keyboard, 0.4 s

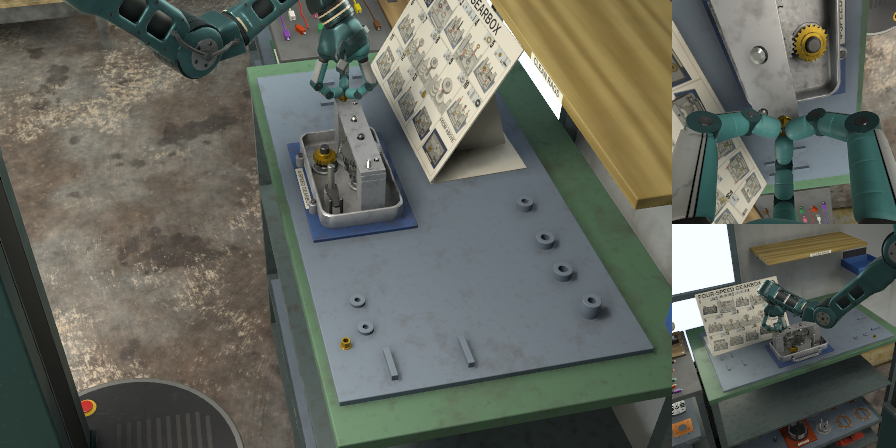R 6 940 1414, 0 100 1, -85 0 52, 8, tips 0 -12 136, 9 5 133, -12 7 136. Base. Camera 1941, -1 66 75, 100 1 0

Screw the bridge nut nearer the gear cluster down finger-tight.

> d1 r11 e27 index 1 0 2 middle 1 -1 0
